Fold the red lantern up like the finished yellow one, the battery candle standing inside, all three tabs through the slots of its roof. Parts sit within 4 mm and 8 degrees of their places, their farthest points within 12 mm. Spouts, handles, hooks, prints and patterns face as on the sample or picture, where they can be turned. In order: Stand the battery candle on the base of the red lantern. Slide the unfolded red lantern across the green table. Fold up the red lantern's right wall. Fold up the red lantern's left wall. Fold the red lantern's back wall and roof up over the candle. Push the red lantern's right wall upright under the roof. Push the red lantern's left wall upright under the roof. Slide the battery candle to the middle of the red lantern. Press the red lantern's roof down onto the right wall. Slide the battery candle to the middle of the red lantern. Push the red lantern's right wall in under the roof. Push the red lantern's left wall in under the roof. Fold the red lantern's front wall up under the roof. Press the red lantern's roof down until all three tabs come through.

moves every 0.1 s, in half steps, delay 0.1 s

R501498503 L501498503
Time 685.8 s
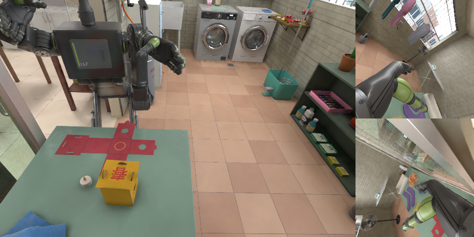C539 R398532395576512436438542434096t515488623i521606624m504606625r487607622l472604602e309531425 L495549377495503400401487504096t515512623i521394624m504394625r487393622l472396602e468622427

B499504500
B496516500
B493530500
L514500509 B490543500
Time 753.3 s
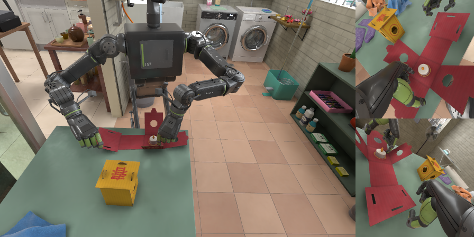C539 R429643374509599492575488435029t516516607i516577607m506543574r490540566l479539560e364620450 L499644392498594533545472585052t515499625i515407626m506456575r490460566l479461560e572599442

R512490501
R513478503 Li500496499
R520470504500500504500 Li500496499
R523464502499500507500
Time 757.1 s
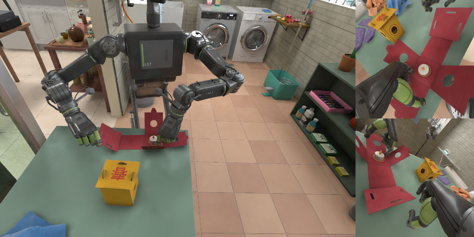C539 R428639373509599492575488435029t516516607i516577607m506543574r490540566l479539560e362617449 L499644392498594533545472585052t515499625i515407625m506456575r490460566l479461560e572599442

hold
R498498501501504493500t499494508i499509513 Li500500501
R498500501506508486500t499489515i499514518
R496500500510514479500t499487516
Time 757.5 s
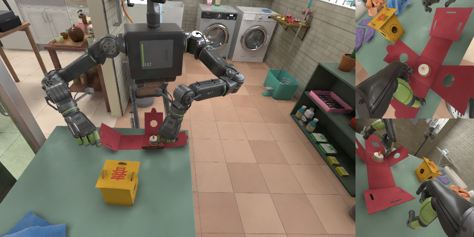C539 R428639373514599494572485433039t516511615i515587620m506543574r490540566l479539560e362618451 L499644392498594533545472585052t515499625i515407625m506456575r490460566l479461560e572599442

R494500501510516475500t499492510
R494500501511516472500t502497503i500501501
R496500500513518471500t502498501
R496500500513518471500
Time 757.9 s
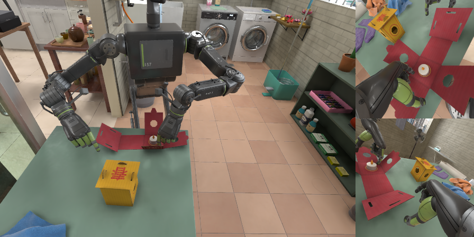C539 R427640373534594499559478422050t517503624i515592625m506543574r490540566l479539560e363622456 L499644392498595533545472585052t515499625i515408626m506456575r490460566l479461560e572599442

R495500503511516472500t498498500 Li499500500
R497500504511516472500
R497502504511516472500
R497502504511518472500
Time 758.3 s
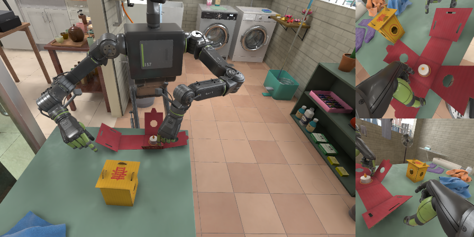C539 R427640374554584501543474414052t515501624i515592625m506543574r490540566l479539560e366628461 L499644392498594533545472584052t515499625i515408625m506456575r490460566l479461560e572599442

R500502504513518471500
R502502504513516471500
R502504504511516472500 Li501500500
R503504505511516472500
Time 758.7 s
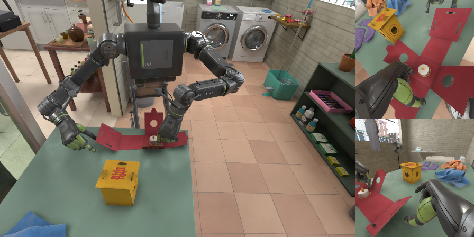C539 R427641374571570500526475407052t515501624i515592625m506543574r490540566l479539560e370634467 L499644392498594533545472584052t515499625i515408625m506456575r490460566l479461560e572599442

R504504507511516472500
R504506507511518472500
R505506506512516474500
R507504505509514478500
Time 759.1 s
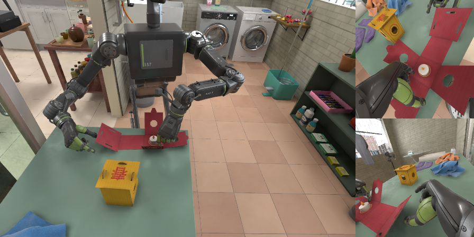C539 R428642375584554496508479402052t515501624i515592625m506543574r490540566l479539560e375640473 L499644392498594533545472585052t515499625i515407625m506456575r490460566l479461560e572599442

R509506505507510483500
R527510505505504491500
R545506505
R540484505502502504500
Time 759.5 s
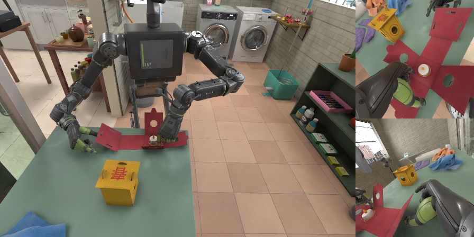C539 R434644376588547494502483402052t515501624i515592625m506543574r490540566l479539560e378643476 L499644392498594533545472585052t515499625i515407625m506456575r490460566l479461560e572599442

R526460503505504506500
R520456504511504508500
R520462504512506512500 Li500501500
R521464501513506514500
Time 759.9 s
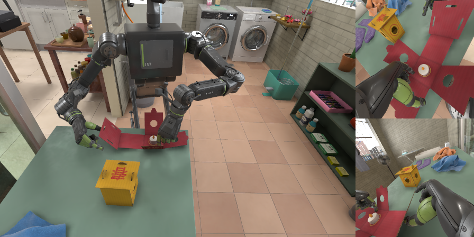C539 R438636376584553494500490401052t515501624i515592625m506543574r490540566l479539560e374639471 L499644392498594533545472585052t515499625i515408625m506456575r490460566l479461560e572599442

R521464501514506511500
R523466502515508513500
R529468504515508513500
R529466504515508513500
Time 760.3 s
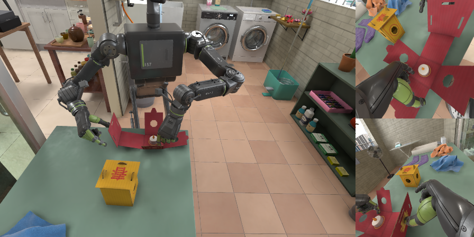C539 R443629376579562496495501400052t514501624i515592625m506543574r490540566l479539560e371634461 L499644392498594533545472585052t515499625i515408625m506456575r490460566l479461560e572599442

R530468503515508513500t501500500
R533472504516506514500
R538474504516506514500
R540474505516508514500
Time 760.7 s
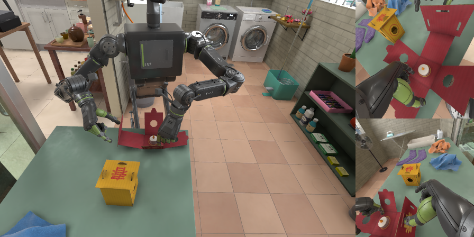C539 R450623377572570501489512401052t515501624i515592625m506543574r490540566l479539560e372629447 L499644392498594533545472585052t515499625i515408625m506456575r490460566l479461560e572599442

R540478505516508514500
R540484505516508514500
R541488507516508514500
R543490506516508514500
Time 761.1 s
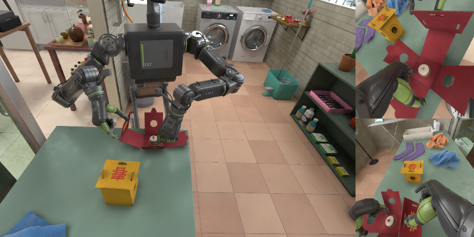C539 R459620378564577506481523404052t515501624i515592625m506543574r490540566l479539560e381625431 L499644392498594533545472584052t515499625i515408625m506456575r490460566l479461560e572599442

R546492507513506514500 Li500500501
R553494508510504511500e546478448
R555498507508504507500e532468456
R536500505e517478476
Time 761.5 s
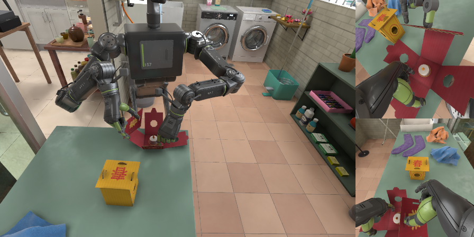C539 R470619379557581510475529408052t515501624i515592625m506543574r490540566l479539560e391620419 L499644392498595533545472585052t515499625i515408626m506456575r490460566l479461560e572599442

hold
Rt500501500
hold
Li500500499
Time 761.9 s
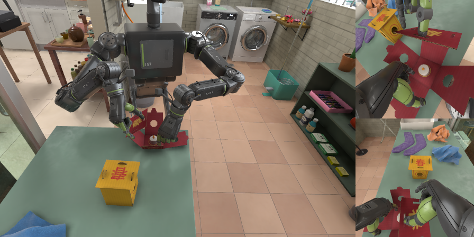C539 R471619379557581510475529408051t515502624i515592625m506543574r490540566l479539560e392619419 L499644392498595533545472585052t515499625i515408626m506456575r490460566l479461560e572599442

hold
hold
R501500502
Rt500499500
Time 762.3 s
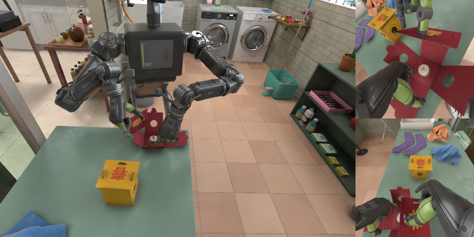C539 R471619379557581510475529408051t515502624i515592625m506543574r490540566l479539560e392619419 L499644392498594533545472584052t515499625i515408625m506456575r490460566l479461560e572599442

hold
R501498502
hold
R487498502
R462496499496498497500
R448496499492496493500
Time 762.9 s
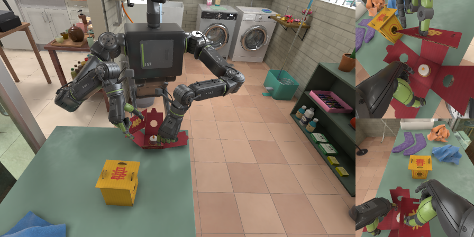C539 R469620379557581510475529408052t515501624i515592625m506543574r490540566l479539560e388619421 L499644392498594533545472584052t515499625i515408625m506456575r490460566l479461560e572599442

R451502500488492488500
R457504499485492487500 Li500500501
R461504497484492486500
R463508498484492486500
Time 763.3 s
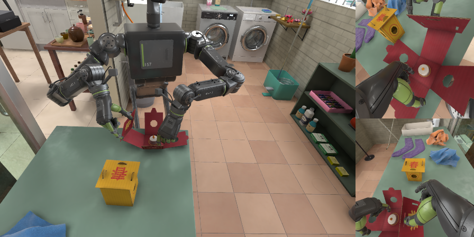C539 R458620378564577505482522404052t515501624i515592625m506543574r490540566l479539560e373619434 L499644392498594533545472584052t515499625i515408625m506456575r490460566l479461560e572599442

R464514500484492486500
R464518500484492486500
R464520500484492486500
R466522499484492486500
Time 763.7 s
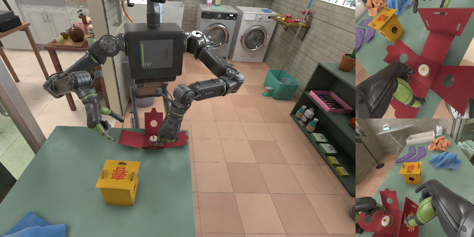C539 R450624377572569501490511401052t515501624i515592625m506543574r490540566l479539560e363619450 L499644392498595533545472585052t515499625i515408626m506456575r490460566l479461560e572599442

R470526499484494486500t500501500
R480520501488496490500
R492510502494498496500
hold
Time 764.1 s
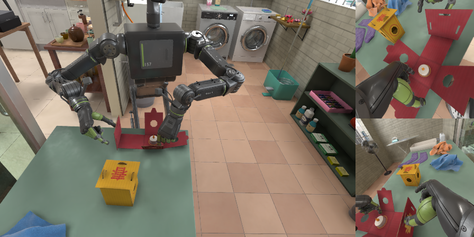C539 R444628377578563497495502400051t515501624i515592625m506543574r490540566l479539560e361621460 L499644392498595533545472585052t515499625i515408626m506456575r490460566l479461560e572599442

Li500500499
hold
R498496501499500498500
R489492501496498495500
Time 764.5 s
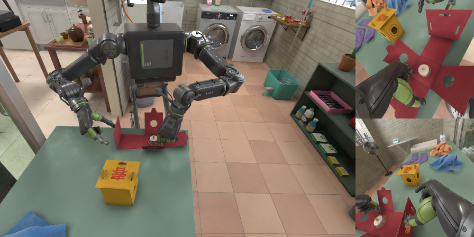C539 R444628377578563497495501400051t515502624i515592625m506543574r490540566l479539560e361621460 L499644392498594533545472584052t515499625i515408625m506456575r490460566l479461560e572599442

R480488501493496495500
R475488499493496495500
R473488500493498495500
R476492501492498493500
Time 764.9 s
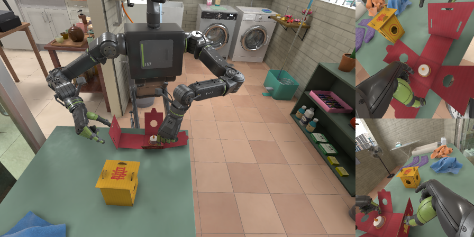C539 R439626376580559496497497400051t515502624i515592625m506543574r490540566l479539560e359620465 L499644392498594533545472584052t515499625i515408625m506456575r490460566l479461560e572599442

R478500500492496493500 Li501500501
R478506500493496495500
R480510501496498495500e500506518
R485510501
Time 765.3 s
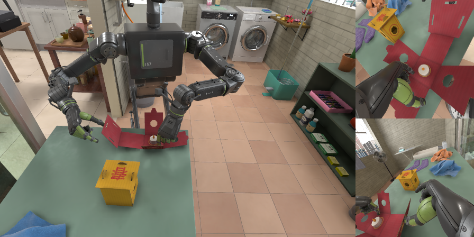C539 R433627376583555495499492400051t515502624i515592625m506543574r490540566l479539560e359622469 L499644392498594533545472585052t515499625i515408625m506456575r490460566l479461560e572599442

R491506500
hold
hold
hold
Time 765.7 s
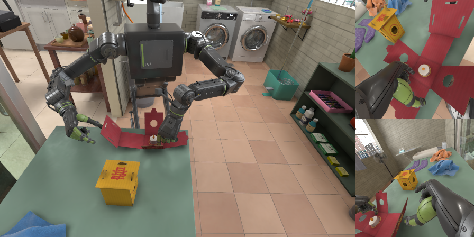C539 R431628376584554494499491400051t515502624i515592625m506543574r490540566l479539560e359622470 L499644392498595533545472585052t515499625i515408626m506456575r490460566l479461560e572599442

hold
R508512498502488495500
R514528497504476489500 Li499500500
R518532496505472487500
R521528497504470485500
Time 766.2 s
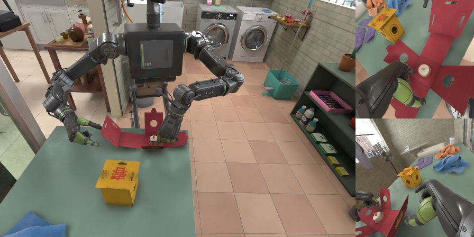C539 R434633376587548508513493401051t515502624i515592625m506543574r490540566l479539560e363626466 L499644392498595533545472585052t515499625i515408626m506456575r490460566l479461560e572599442

R523526497504470485500
R527526500505472487500
R530526501505472487500 Li501500500
R531522500505474488500
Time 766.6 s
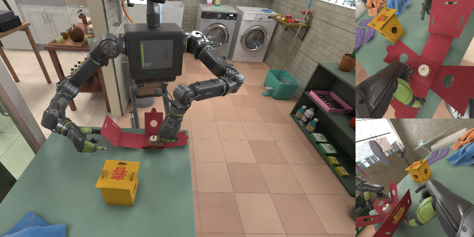C539 R440639376588537530534493406051t515502624i515592625m506543574r490540566l479539560e371633457 L499644392498594533545472584052t515499625i515408625m506456575r490460566l479461560e572599442

R532512502504484494500
R530502503499494498500
R524488504
R520476504
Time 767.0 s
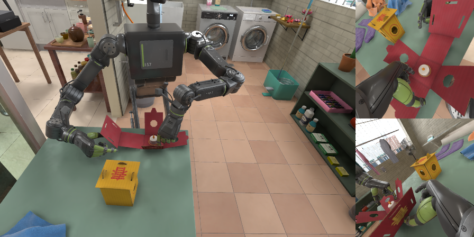C539 R447640377587534537541493409051t515502624i515592625m506543574r490540566l479539560e375635453 L499644392498594533545472585052t515499625i515408625m506456575r490460566l479461560e572599442

R517468503
R520464504501502502500
R524464504511510508500
R524468504518518514500 Li500499500
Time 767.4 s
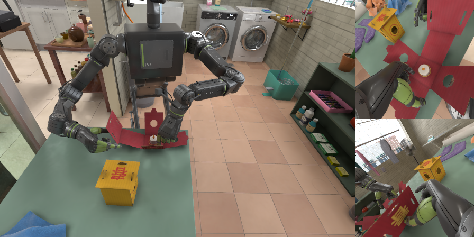C539 R451633377587535535539497408051t515502624i515592625m506543574r490540566l479539560e373632452 L499644392498594533545472585052t515499625i515408625m506456575r490460566l479461560e572599442

R520476504516518514500
R515482504512516512500
R515486504512514510500
R515486504513512509500
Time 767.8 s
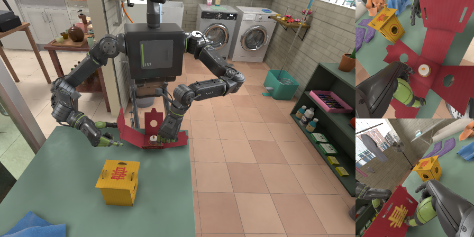C539 R454629377587540529526511404051t515502624i515592625m506543574r490540566l479539560e367625450 L499644392498594533545472585052t515499625i515408625m506456575r490460566l479461560e572599442

R515486504513512509500
R516488505512512512500
R518490505512512512500
R518490505512512510500
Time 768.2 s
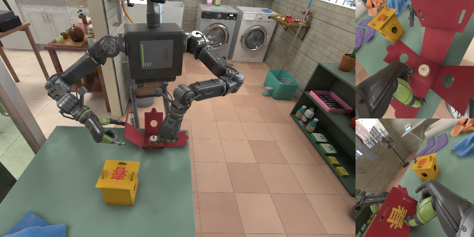C539 R458627377586545525516522404051t515502624i515592625m506543574r490540566l479539560e365620447 L499644392498594533545472585052t515499625i515408625m506456575r490460566l479461560e572599442

R518490505512512510500
R518490505512512510500
R519492506512512510500
R521492507512512512500 Li499499500
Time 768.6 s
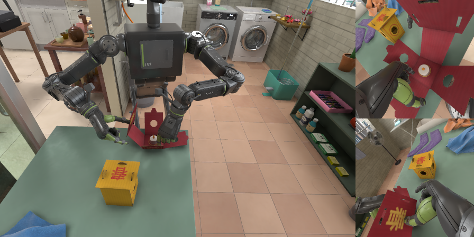C539 R461626378585549521506532405051t515502624i515592625m506543574r490540566l479539560e367618442 L499644392498594533545472585052t515499625i515408625m506456575r490460566l479461560e572599442

R526494507516516514500t500499500
R530494507519518515500
R531496509519518515500
R527496509516516514500 Li500499500
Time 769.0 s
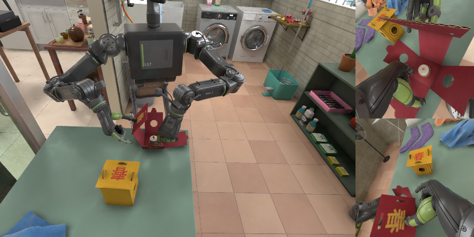C539 R467625379581555518490544411052t515501624i515592625m506543574r490540566l479539560e373619434 L499644392498594533545472584052t515499625i515408625m506456575r490460566l479461560e572599442

R519498506512512510500
R513498505508508507500
hold
R504498503501502502500 Li500499500
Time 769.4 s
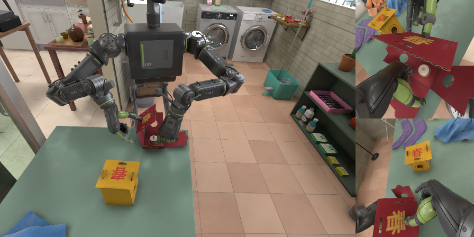C539 R470625380579559516481549415052t515501624i515592625m506543574r490540566l479539560e378619429 L499644392498594533545472584052t515499625i515408625m506456575r490460566l479461560e572599442

hold
hold
R508498503t500501500 L502510508500492504500
R515500504 L501512511495484509500
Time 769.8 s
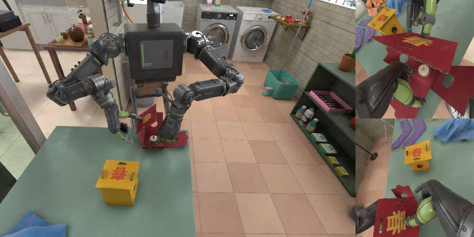C539 R471625380579559516481549415052t515501624i515592625m506543574r490540566l479539560e378619429 L499644392496595532544473586052t515499625i515408626m506456575r490460566l479461560e573600443

R517500503 L503516514492478515500
R517500503 L503516514491474522500
R517500503 L503518514492474524500
R514500502 L500518513494474523500i500499500
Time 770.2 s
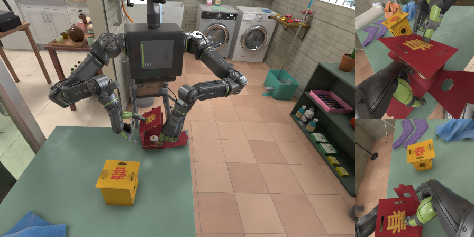C539 R474626380579559516481549415051t515502624i515592625m506543574r490540566l479539560e381621427 L498646393476595520531488594052t515499625i515407625m506456575r490460566l479461560e580607451

R510498502 L497518513494472523500
L496516511494472523500
R501498502 L495514509497474521500
L495512507505476520500i499501500
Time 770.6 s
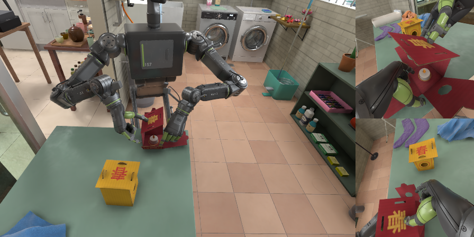C539 R475626380579559516481549415051t515502624i515592625m506543574r490540566l479539560e382621427 L497648394456590507513499599053t515499625i516406625m506456575r490460566l479461560e584615459

L497506504514480520500e502514513
L499504503520484519500
L500502500524488517500t500497500i499505500m500500499r500500499l500500499
L502500499526494516500t501491501i499510501m500500497r500500497l500500498
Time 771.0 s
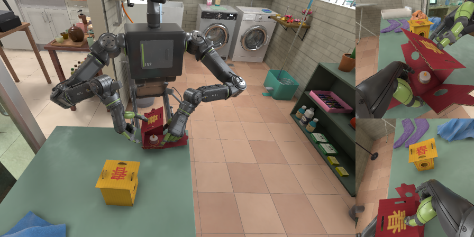C539 R475626380579559516481549415051t515502624i515592625m506543574r490540566l479539560e382621427 L496647394443581509501490599052t514499625i516407625m506456575r490460566l479461560e584617461

L502500499525496514500t501487501i499513501l501500497
L502502499523498511500t501493500i499510501m500500497r500500497
Li499506500m500500497r500500497l501500497
L501504506507500501500t500501499i498502499m500500497r500500497
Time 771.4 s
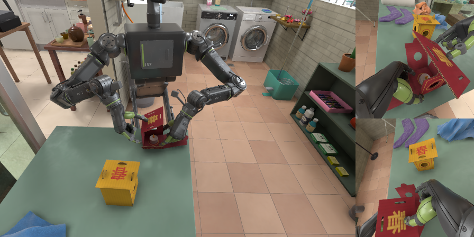C539 R475626380579559516481549415051t515501624i515592625m506543574r490540566l479539560e382621427 L496646393436575518501478597039t515490625i517415626m506456571r490460563l479460557e584616460

Lt500503500i499499500m500500497l500500498
L500504504t500503500i499498500r500499499l500499499
Lt500505500i499495500
Lt500504500m500500501r500499501l500500501
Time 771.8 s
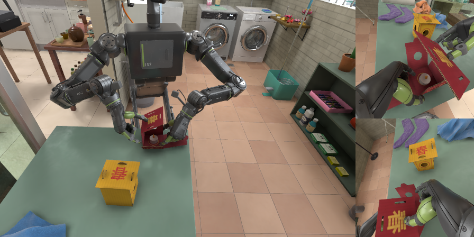C539 R475626380579559516481549415051t515501624i515592625m506543574r490540566l479539560e382621427 L496646394436574518501477597042t515493625i516415626m506456568r490460561l479460555e584616460

Lt500504500i499494500m500500502r500500502l500501502
Lm500500503
Lr500500502l500500502
Lm500500502
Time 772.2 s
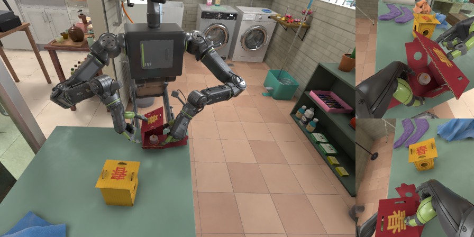C539 R475626380579559516481549415051t515501624i515592625m506543574r490540566l479539560e382621427 L496645394435574518501477597046t515497625i516415626m506456571r491460563l479461557e584616460

hold
Lm500500501r500500501
L501504502507500501500m500500501
L500502500513498505500i499494499
L501502497516498505500l500501501
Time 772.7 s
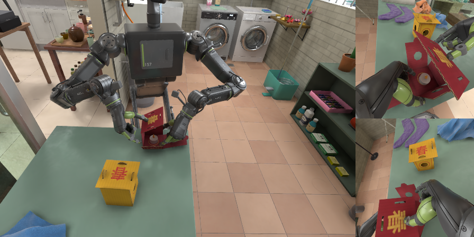C539 R475626380579559516481549415051t515501624i515592625m506543574r490540566l479539560e382621427 L496645394435573520501474597047t515497625i517415626m506456572r491459564l479460558e584616460

L502500499516498505500
L500500500
L499502503505500502500
L499502503
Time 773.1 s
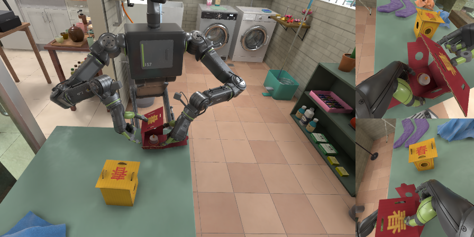C539 R475626380579559516481549415051t515501624i515592625m506543574r490540566l479539560e382621427 L496645393432569525501467594047t515497625i516414626m506456572r491459564l478461559e583616459

hold
hold
hold
L501504502504500498500
L501502502506500499500
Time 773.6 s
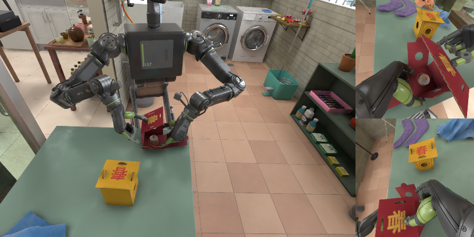C539 R475626380579559516481549415051t515501624i515592625m506543574r490540566l479539560e382621427 L496644393431568525501466594048t515497625i517412626m506456572r491459564l478461559e583616459

R501500502 L501502502
R503502501
hold
R503502501
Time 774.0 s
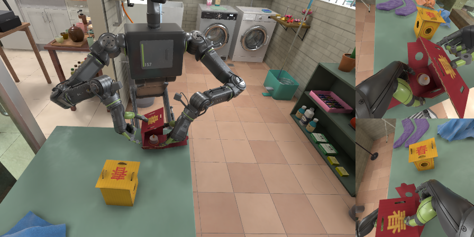C539 R476626380579559516481549415052t515501624i515592625m506543574r490540566l479539560e382621427 L496644393431568526501465594048t515497625i517413626m506456572r491459564l478461559e583615458

hold
hold
R502500504
hold
Lt500498500i498498500
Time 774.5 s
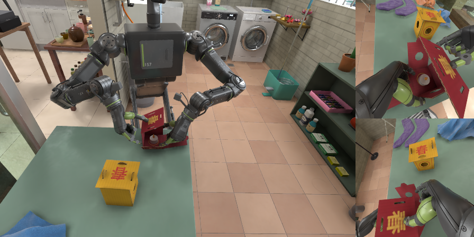C539 R476626380579559516481549415052t516500624i515592625m506543574r490540566l479539560e382621427 L496644393431568526501465594048t515497625i517413626m506456572r491459564l478461559e583615458

L502504504500500500500t500501500i498496500
L500504504497500499500t500498500i498498500
hold
Rt498502500 Lt500501500i499496500
